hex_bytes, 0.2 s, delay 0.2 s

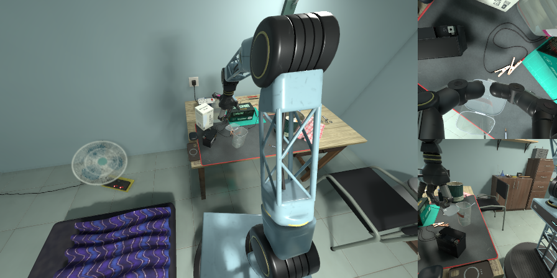R 109 588 710, 1 100 2, 57 -2 82, 6, tips 0 -16 158, 30 123 159, 0 13 160, -30 125 157. Base. Head 2 48. Camera 1498, 0 74 67, 100 0 0

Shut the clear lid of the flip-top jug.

8528528588037F28E5F4C800800800800800800800800800800800800800800800800800
